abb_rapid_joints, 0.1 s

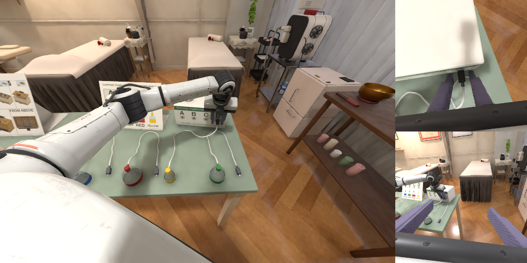R joints -12 53 71 121 -59 89 -9, 343 -374 1155, 70 66 -28, 62 -75 -23, 128. L joints 77 23 -76 70 -122 85 64, 646 168 851, 33 10 -94, 30 -95 0, 37. Torso joints 312. Base. Head 26 45. Camera 143 36 1284, 64 31 -70, 44 -90 0
T_ROB_R: MoveAbsJ [-11.8,52.7,71.2,120.7,-59.5,88.6,-8.8], vmax, fine, tool0;
T_ROB_R: g_MoveTo 128.0;
T_ROB_L: MoveAbsJ [77.5,22.7,-76.5,70.2,-121.9,84.8,63.6], vmax, fine, tool0;
T_ROB_L: g_MoveTo 36.8;
Set_torso [311.7];
Set_base [0.0,0.0,0.0];
Set_head [25.8,44.7];

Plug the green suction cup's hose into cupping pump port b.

T_ROB_R: MoveAbsJ [-11.8,52.7,71.3,120.7,-59.5,88.6,-8.8], vmax, fine, tool0;
T_ROB_L: MoveAbsJ [78.6,23.7,-75.9,73.5,-120.9,86.9,63.8], vmax, fine, tool0;
Set_head [25.7,44.7];
